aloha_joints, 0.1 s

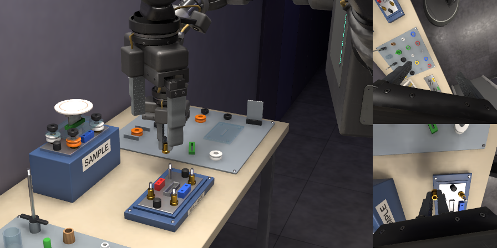R joints 86 24 -108 97 -71 -6 79, 505 -179 95, 0 0 -100, -100 10 0, 13. L joints 147 47 -133 123 -73 32 -166, 420 359 400, 0 0 -100, -61 79 0, 110. Torso joints 897. Camera 267 1093 728, 13 -90 -41, -99 -15 1
[2.566, 0.826, -2.319, 2.146, -1.281, 0.550, -2.900, 1.00, 1.498, 0.411, -1.889, 1.690, -1.233, -0.107, 1.371, 0.12, 0.897]

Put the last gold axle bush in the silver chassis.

[2.567, 0.824, -2.318, 2.146, -1.281, 0.553, -2.898, 1.00, 1.499, 0.341, -1.883, 1.719, -1.244, -0.112, 1.468, 0.06, 0.896]
